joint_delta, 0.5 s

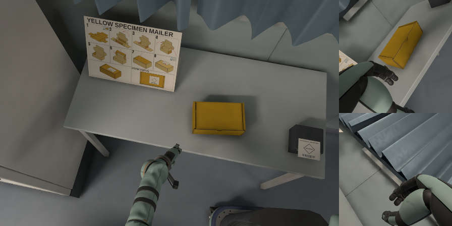R joints 54 88 -82 133 -35 -59 140, 486 -233 976, 75 24 -61, 56 26 79, 22, tips 13 22 104, 18 56 105, 3 57 105. L joints 102 127 -125 121 124 -31 -25, 340 448 926, -1 -6 -100, -92 40 -2, 60, tips 12 -3 105, 18 -75 105, 3 -76 105. Torso joints 240. Base. Camera 110 453 2070, 35 2 -94, 6 -100 0

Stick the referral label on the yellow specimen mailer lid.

R332458439576348319545500t500500500i500500500m500500500 L500499500500499501501501t500500500i500500500m500500500 B500500500
